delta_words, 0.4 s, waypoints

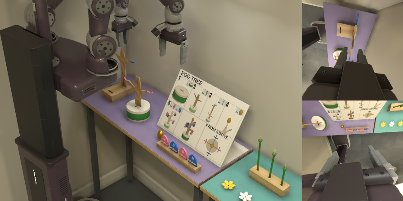R 83 865 1662, 0 100 0, 74 0 -67, 94. L -151 1051 2175, 0 100 0, 76 0 65, 33. Base. Camera 2130, 0 54 84, 100 0 0

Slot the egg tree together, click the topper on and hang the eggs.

R right 0 tipaway 0 L left 1 down 6 B500500500
